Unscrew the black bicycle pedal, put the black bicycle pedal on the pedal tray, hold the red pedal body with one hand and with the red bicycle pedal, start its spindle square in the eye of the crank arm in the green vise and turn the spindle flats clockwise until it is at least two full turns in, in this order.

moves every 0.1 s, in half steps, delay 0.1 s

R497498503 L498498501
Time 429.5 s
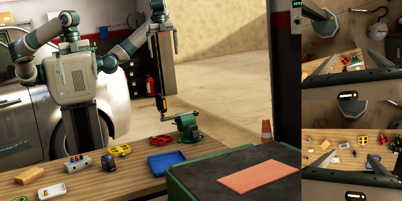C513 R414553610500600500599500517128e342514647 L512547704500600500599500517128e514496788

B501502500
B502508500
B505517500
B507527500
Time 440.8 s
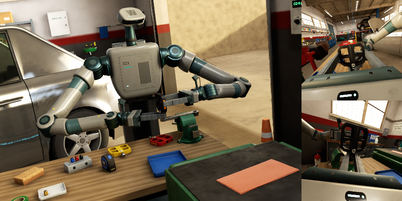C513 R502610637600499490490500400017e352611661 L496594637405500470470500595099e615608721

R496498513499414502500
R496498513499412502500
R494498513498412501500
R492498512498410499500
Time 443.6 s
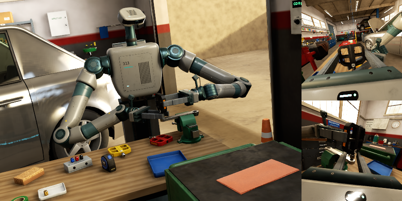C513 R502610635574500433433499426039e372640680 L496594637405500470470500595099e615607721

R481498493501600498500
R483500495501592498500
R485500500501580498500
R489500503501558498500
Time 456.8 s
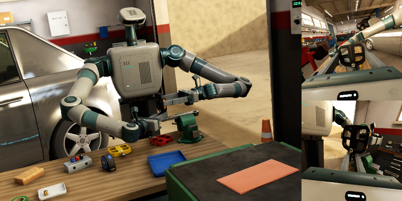C513 R500610641550499587587500450017e399585629 L496593637405500469469500595100e615606721

L496496501
L496494501
R497498503500496500500
hold
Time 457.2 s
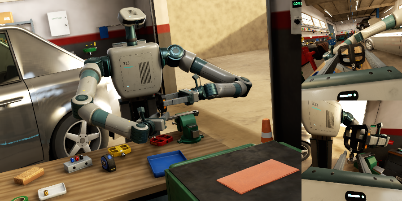C513 R500610641541500591591500459039e406585628 L496593637405500470470500595099e615606720

hold
L498496501
hold
L497496503
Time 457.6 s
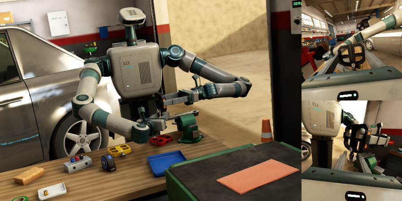C513 R500610641541499591591500459039e407585628 L496593637405500470470500595099e615607720

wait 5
R495496503
hold
hold
hold
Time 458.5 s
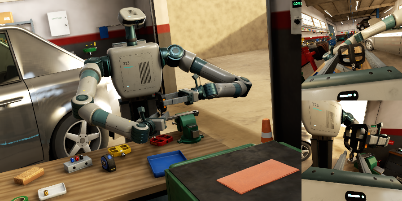C513 R499610641541499591591500459039e407585628 L496593637405500470470500595099e615607721

R491498489498506499517 L498488501
R483498472498510499500 L498476501
R467496447500520500500 L498454501
R455496429500526500500 L496440499501502498500
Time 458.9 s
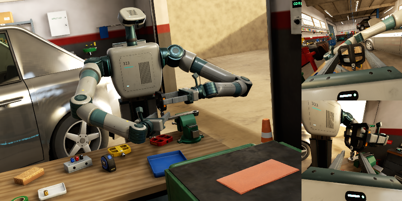C513 R497610637545500589589499455056e404584628 L496590637405500470470500595099e616605720

R441498421500532500500e430494505 L496436491503506488500
R430498422500534500500e421492507 L494446476507514475500
R426498432500534500500 L495470457510524457500
R424498439500532500500 L497492443512530443500
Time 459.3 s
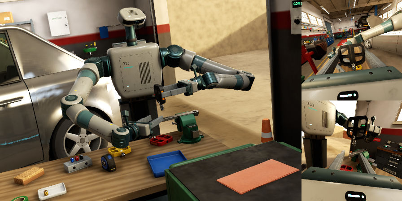C513 R487610624561500580580500439056e390583630 L496582634403511476476500597099e618593709

R421498449500530500500 L500510432509536430500
R413498453500530500500 L504518420506540419500
R413498461500528500500 L507520415501546413500
R423498470500524500500e424494527 L510522411496552412500
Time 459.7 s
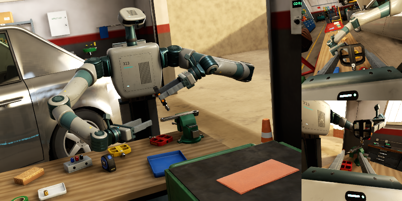C513 R476610617572500570570500428056e379583632 L496584623411545496496501600099e612580691

R443498482500518500500 L513524416490562418500
R467498493 L515526425484574431500
L514530433480584447500
L514534442478594459500
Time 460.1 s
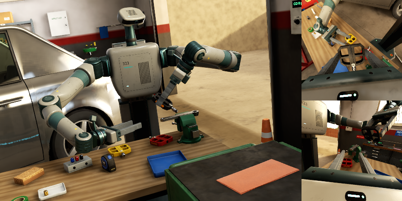C513 R467610613579500562562500421056e366582637 L498589608445581522538500593099e583557660

L514538444478600469500e335448423
L511538445476604475500e341438439
L512538441473606478500e352440457
L513536437470606481500e364450468
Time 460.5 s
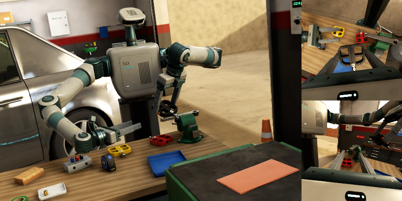C513 R467610613578500562562500422056e366582637 L500595598476591534582501557099e558547649

L512536433466606486500
L511536430465606492500
L509540432466606497500
L508544436468606502500
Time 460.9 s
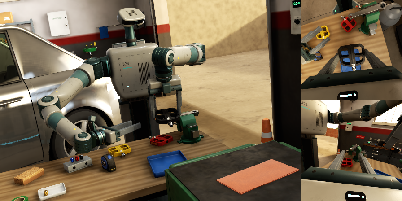C513 R466610613578500562562500422056e366582637 L502600588497597526600501509099e545543646

L503552443474608505500
L501560451479608509500e490526497
L499568458483610510500
L500570465485610510500
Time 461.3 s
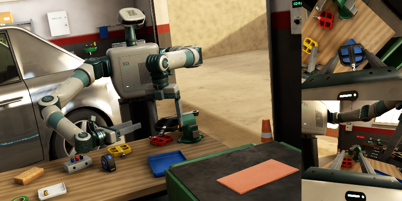C513 R467610613578500562562500422056e366582637 L502608578505599511587501451099e541545645

L498572468489608511500
L498572470490604512500
L497576474493592510500
L497582481493574509500
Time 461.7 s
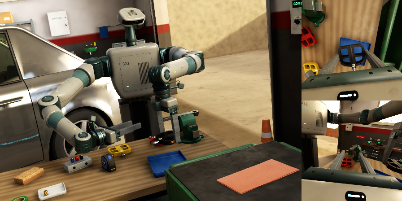C513 R467610613578500562562500422056e366582637 L502620572503600502543501410099e542552645

L499580489496550507500
L499568496497528503500
L500546500
L499524502
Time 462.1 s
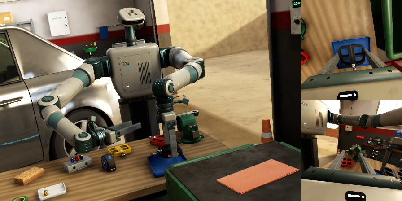C513 R467610613578500562562500422056e366582637 L501633570500600500516500401099e542560645

hold
hold
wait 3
R503498503 L503496505
R505498504 L505496505
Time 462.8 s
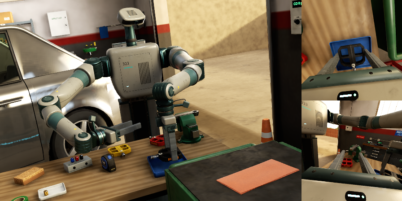C513 R467610613578500562562500422056e366582637 L501635570500600500516500401099e542562645

hold
R505498504 L505496505
hold
hold
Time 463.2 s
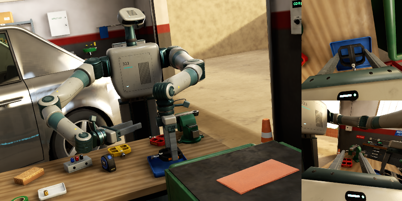C513 R467610613578500562562500422056e366582637 L502635570500600500516500401099e542562646

hold
L503508503501500502500
L503520503
L503536503
L503544503500498500500
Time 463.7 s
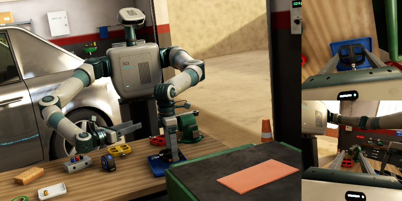C513 R467610613578500562562500422056e366582637 L502638570499600501516501401099e542564646

L503538505
L503526505
L501514504
hold
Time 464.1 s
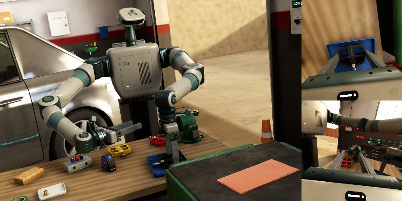C513 R467610613578500562562500422056e366582637 L502644570500600501517501401099e541567646

hold
hold
L501500504500500500517
L503496505
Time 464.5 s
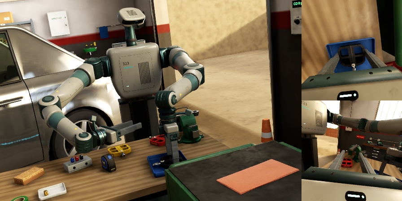C513 R467610613578500562562500422056e367582637 L502644570499600500517500401101e542567646

L503484505
L503464505
L500436515500506500500
L498414529500512500500e529450500
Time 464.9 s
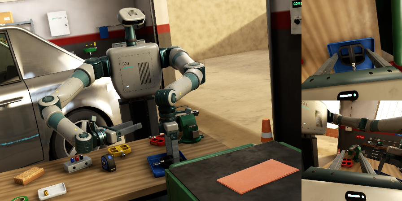C513 R467610613578500562562500422056e366582637 L502640570500600500516500401116e543565646

L496400559500524500500
L492392587500538500500
L489392615502550501500
L486392631502556501500
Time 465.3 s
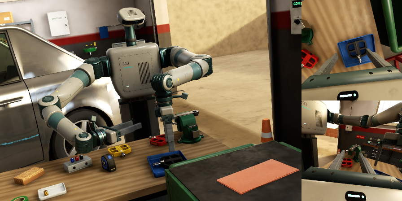C513 R467610613578500562562500422056e367582637 L501626579500600499502499400116e552558647

L484400641502560501500
L482408647502562501500e566456525
L482430653504562499500e558464524
L481450657504560499500e548472522
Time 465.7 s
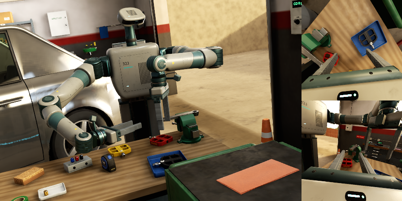C513 R467610613578500562562500422056e367582637 L498610601500600498469498405116e566550651

L482472661504560499500
L480488661504558501500
L484506645504552501500
L486526623504544501500
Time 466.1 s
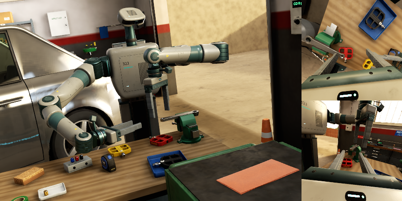C513 R467610613578500562562500422056e367582637 L495605626500600499440499420116e574546655

L491550585502530501500
L494574550502518501500
L495590524
L499598510
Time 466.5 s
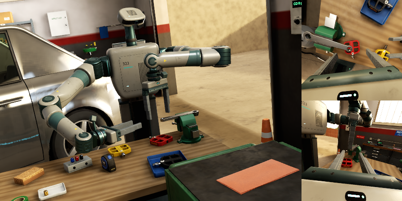C513 R467610613578500562562500422056e367582637 L493615640500600499427499432116e577554656

L500598506
L499592504e499558504
L501574504e499544504
L499552502
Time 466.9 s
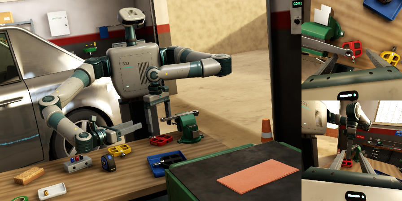C513 R467610613578500562562500422056e367582637 L493631640500600500427500432116e577563657

L501530502
hold
hold
hold
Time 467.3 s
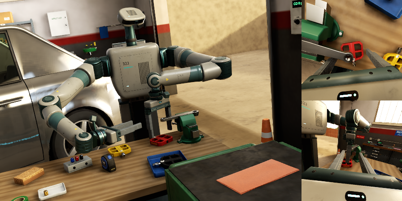C513 R467610613578500562562500422056e367582637 L493635640500600500427500432116e577566657

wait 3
L499498502
hold
hold
L498510499
L498524499
L498540499501500498500
L500548500
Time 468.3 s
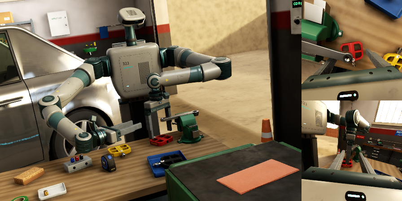C513 R467610613578500562562500422056e367582637 L493636640500600500427500432116e576567657

L499544502
L501536502
L501520502
hold
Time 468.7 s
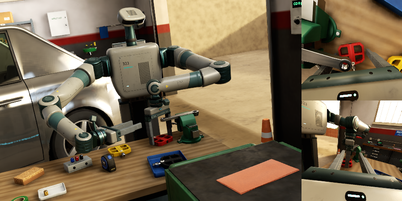C513 R467610613578500562562500422056e367582637 L493644640501600501427501432116e575572657

hold
hold
L501498502499500502460
L501498502499500502460
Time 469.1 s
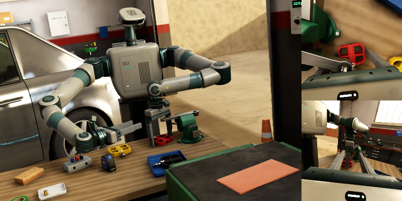C513 R467610613578500562562500422056e367582637 L493645640500600500427501432116e575572657

L501498502500500500460
L499500502500500500490
L499500502500500500490
L499498502500500500490
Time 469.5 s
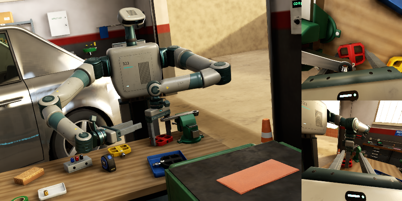C513 R467610613578500562562500422056e367582637 L493645640500600500427500432099e575572657

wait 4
L499492504
L496482507
L487464517
L475448528
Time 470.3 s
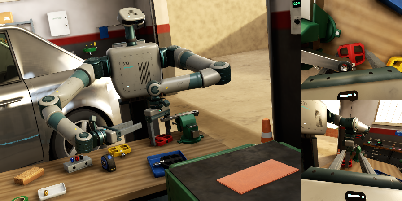C513 R467610613578500562562500422056e367582637 L492644640501600500427501432099e575572657

L463434542
L457426550500496500500
L460412547500484500500
L469396537500468500500
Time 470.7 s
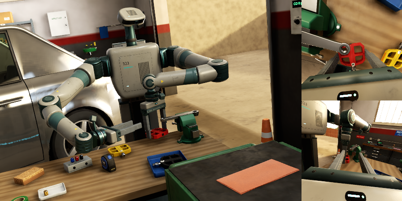C513 R467610613578500562562500422056e367582637 L486633646500600500427500431099e570565653

L483380524500450500500
Re507500498 L495372511499436498500e484412491
L503386503498422493500e483408493
L508406500496412491500e483420495
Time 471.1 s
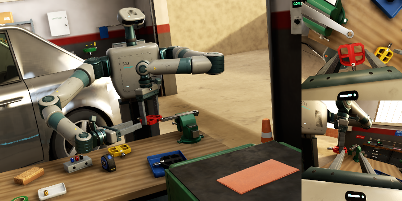C513 R467610613578500562562500422056e367582637 L483617650501600499445500416099e567556652

L513438499497404487500e478438496
L517458499499398483500e480446497
L519474499502394480500e477430500
L518480501503392480500e479430502
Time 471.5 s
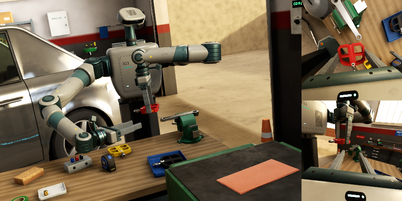C513 R467610613578500562562500422056e367582637 L485605649508600500494501400099e564544651

L518482503505392481500e484442504
L515480504507392481500
L515480504511394484500
L513480504513394485500
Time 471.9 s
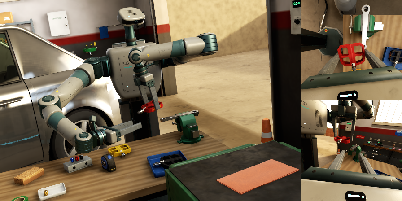C513 R467610613578500562562500422056e367582637 L487602649516598511553501415099e561533651

L511480505516394488500
L509480505517392490500
L507480504518392495500e545494519
L505480504519392497500
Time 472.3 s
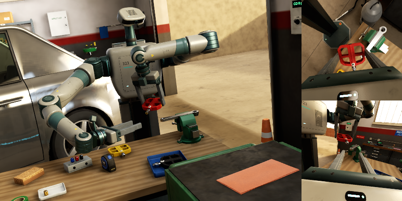C513 R467610613578500562562500422056e367582637 L489599650512595528592500461099e563532653

L501480502518392501500e567512527
L500480500520392503500e576520532
L499480498519392507500e585524538
L500478494518392509500e592514549
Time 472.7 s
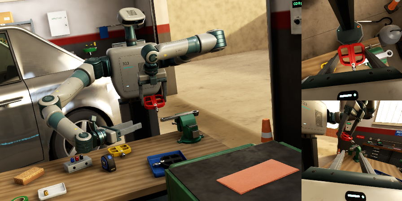C513 R467610613578500562562500422056e367582637 L489597650491591540598500521099e573532657

L500478492518392511500e596508558
L501478490517394515500e600506567
L501478488516398523500e605516577
R503498503 L502478484518404534500e611534587
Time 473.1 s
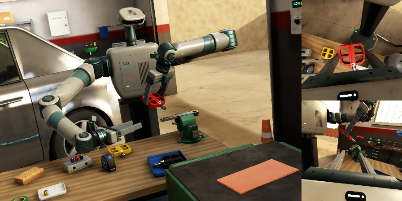C513 R467610613578500562562500422056e367582637 L489593648459585533562500578099e593534669

R516498509500496500500 L507478481521414552500e616566599
R533498515500492500500 L512478478520426568500e618600612
R558498529500484500500 L518476474517434581500
R579498539500478500500 L521474470509440586500
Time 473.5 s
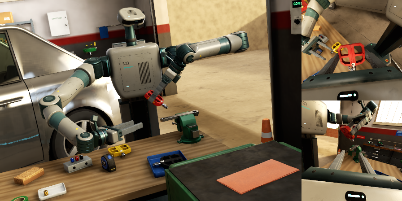C513 R469610614577500563563500423056e368582636 L489590645430570516523501597099e608541681

R581498545500476500500 L522476473503446580500
R570498547500478500500e581504477 L522480475495454569500
R558498545500482500500 L520484479494460560500
R556498551498480499500 L518492480492464552500
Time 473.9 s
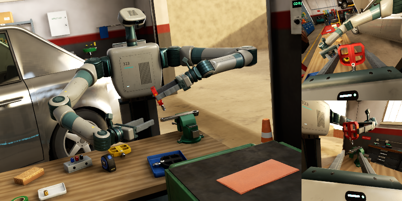C513 R483610621568500573573500432056e383583631 L493586640404527489488500599099e623568704

R562500559498478499500 L517502484491468545500
R566498570500476500500 L514514487490476535500
R565500580500474500500 L510528494494486521500
R553498577500476500500e567504492 L502532499e485568523
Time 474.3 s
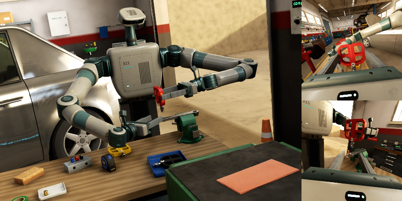C513 R492610629560500580580500440056e391584630 L496586637404505473473500596099e623583713

R540498565500480500500e555502495 L498528501499498504500e489546511
R523498544500486500500e537500496 L498518501e490530507
R510498525e521502498 Le495516503
L498500501
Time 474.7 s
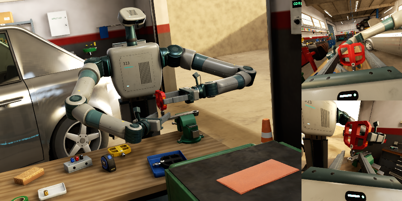C513 R500610640550500587587500450056e400585629 L497592637405500470470500595099e622592717

hold
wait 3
R496498501 L495498503
R494498500
hold
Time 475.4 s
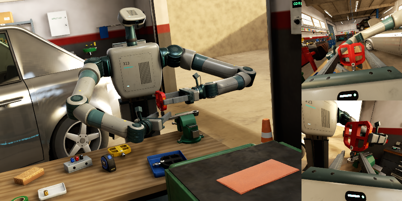C513 R500610641548500587587500452056e400584629 L497592637405500470470500595099e621592717

hold
hold
hold
R499498504500500500483 L495502503500498500500
L495506505e493516502
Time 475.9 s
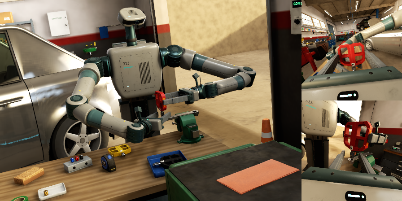C513 R500610641548500587587500452056e400584629 L496592637405500470470500595099e621592717

L495512505e492522506
L497512503e492524506
Le493518502
hold
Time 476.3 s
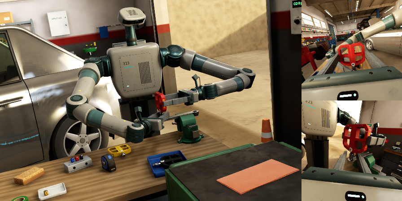C513 R500610641548500587587500452039e400584629 L496594637405500469469500595100e620595718

hold
hold
R498498501499502498461
hold
hold
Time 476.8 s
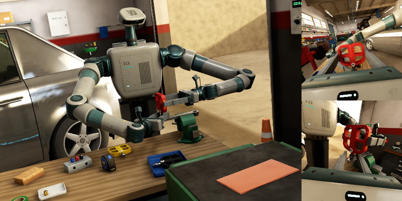C513 R500610641549500587587500451017e400585629 L496594637405500469469500595099e620595718

R497498503500500500500
R497498503500502500500
R499500502500522500500
R502500499500546500500 Le496510501
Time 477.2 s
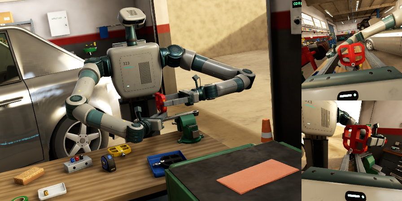C513 R500610641551500586586500449017e398585629 L496594637405500469469500595099e620595718

R505500497500570500500 L495500503e493516502
R505500495500584500500 L495500503e493518502
R504500493501590498500 Le492514498
R503500490501592498500
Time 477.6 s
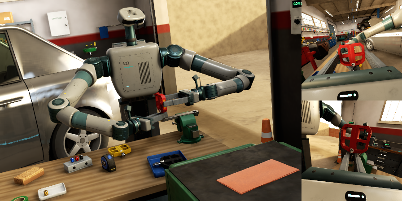C513 R501610640579500561561499421018e378587634 L496594637405500469469500595099e620597719

R503500490502590499500
R501500490502590501500
R498500491502588501500
R498500491502586501500
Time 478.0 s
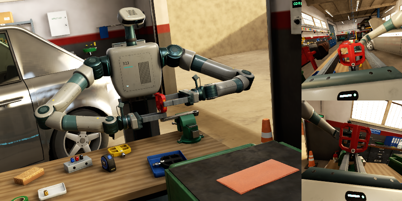C513 R502610638600499505505499400017e353600653 L496594637405500469469500595099e620597719

R496500493502584501500
R496500493502584501500
R494500492500586500500 L497500503
R491500493501590498500
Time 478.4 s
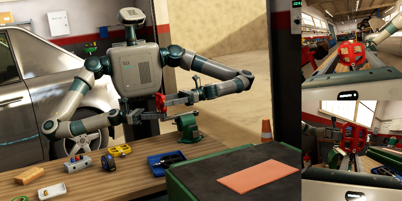C513 R502610636590500457457499410017e358625671 L496594637405500469469500595099e620597719

R491500493501592498500
R490500493501594498500
R489500495502588499500
R488500497502580499500
